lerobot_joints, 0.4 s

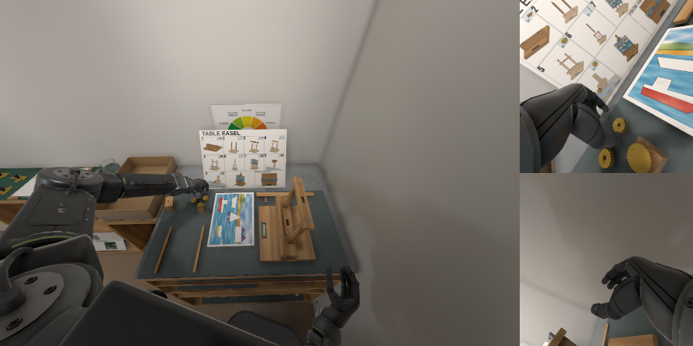R joints -34 21 -41 118 71 67 27, 311 -139 211, 93 29 21, 32 -94 -12, 36, tips 13 15 105, 18 64 105, 3 63 105, -11 64 102, -23 66 92. L joints 67 61 -112 74 51 -13 49, 531 422 53, 0 0 -100, -100 4 0, 25, tips 13 -13 104, 13 -65 105, 5 -37 63, -8 -34 56, -18 -33 50. Torso joints 851. Base. Head 17 46. Camera 129 25 722, 66 20 -72, 29 -96 0
{"right_j1.pos": -34.2, "right_j2.pos": 20.8, "right_j3.pos": -40.6, "right_j4.pos": 118.2, "right_j5.pos": 71.2, "right_j6.pos": 67.0, "right_j7.pos": 26.7, "right_grip.pos": 44, "right_thumb_x.pos": 12.9, "right_thumb_y.pos": 15.0, "right_thumb_z.pos": 104.9, "right_index_x.pos": 17.8, "right_index_y.pos": 63.5, "right_index_z.pos": 105.4, "right_middle_x.pos": 3.4, "right_middle_y.pos": 63.3, "right_middle_z.pos": 105.1, "right_ring_x.pos": -10.7, "right_ring_y.pos": 63.7, "right_ring_z.pos": 102.0, "right_little_x.pos": -22.9, "right_little_y.pos": 65.8, "right_little_z.pos": 91.9, "left_j1.pos": 66.5, "left_j2.pos": 61.2, "left_j3.pos": -111.8, "left_j4.pos": 74.3, "left_j5.pos": 51.1, "left_j6.pos": -12.8, "left_j7.pos": 48.5, "left_grip.pos": 31, "left_thumb_x.pos": 12.7, "left_thumb_y.pos": -13.4, "left_thumb_z.pos": 104.1, "left_index_x.pos": 12.9, "left_index_y.pos": -65.1, "left_index_z.pos": 105.1, "left_middle_x.pos": 5.3, "left_middle_y.pos": -36.6, "left_middle_z.pos": 62.7, "left_ring_x.pos": -8.4, "left_ring_y.pos": -33.7, "left_ring_z.pos": 55.6, "left_little_x.pos": -18.0, "left_little_y.pos": -32.6, "left_little_z.pos": 50.3, "t1.pos": 850.8, "forward.pos": 0.0, "left.pos": 0.0, "turn_left.pos": 0.0, "pan.pos": 16.6, "tilt.pos": 46.2}

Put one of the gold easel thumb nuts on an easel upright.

{"right_j1.pos": -34.2, "right_j2.pos": 20.8, "right_j3.pos": -40.6, "right_j4.pos": 118.2, "right_j5.pos": 71.2, "right_j6.pos": 66.9, "right_j7.pos": 26.7, "right_grip.pos": 44, "right_thumb_x.pos": 13.0, "right_thumb_y.pos": 15.0, "right_thumb_z.pos": 105.0, "right_index_x.pos": 17.8, "right_index_y.pos": 63.5, "right_index_z.pos": 105.4, "right_middle_x.pos": 3.4, "right_middle_y.pos": 63.3, "right_middle_z.pos": 105.1, "right_ring_x.pos": -10.7, "right_ring_y.pos": 63.7, "right_ring_z.pos": 102.0, "right_little_x.pos": -22.9, "right_little_y.pos": 65.9, "right_little_z.pos": 91.9, "left_j1.pos": 64.3, "left_j2.pos": 59.8, "left_j3.pos": -110.8, "left_j4.pos": 71.9, "left_j5.pos": 50.0, "left_j6.pos": -11.4, "left_j7.pos": 49.5, "left_grip.pos": 31, "left_thumb_x.pos": 12.8, "left_thumb_y.pos": -13.1, "left_thumb_z.pos": 104.1, "left_index_x.pos": 12.9, "left_index_y.pos": -65.3, "left_index_z.pos": 105.2, "left_middle_x.pos": 5.2, "left_middle_y.pos": -36.8, "left_middle_z.pos": 62.2, "left_ring_x.pos": -8.4, "left_ring_y.pos": -33.7, "left_ring_z.pos": 55.6, "left_little_x.pos": -17.3, "left_little_y.pos": -32.6, "left_little_z.pos": 49.8, "t1.pos": 850.8, "forward.pos": 0.0, "left.pos": 0.0, "turn_left.pos": 0.0, "pan.pos": 16.6, "tilt.pos": 46.2}
